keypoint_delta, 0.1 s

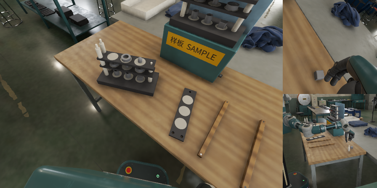R 723 387 118, -2 100 -2, 17 2 98, 33, tips 15 23 124, 24 71 126, 6 71 125, -10 40 66, -22 39 60. Base. Camera 505, 0 83 55, 100 1 0

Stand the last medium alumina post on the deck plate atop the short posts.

R508511498501500495503500504t500499500i500500500m500501500l500500500 B500500500
